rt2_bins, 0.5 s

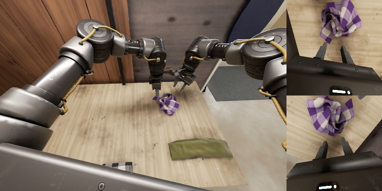R 652 -120 933, -3 13 -99, 57 82 9, 43. L 594 9 934, 3 -14 -99, -100 -5 -3, 44. Base. Camera 126 14 1447, 63 12 -77, 18 -98 0

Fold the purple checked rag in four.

0 124 125 118 128 135 94 155 101 120 127 143 116 83 153 128 128 128
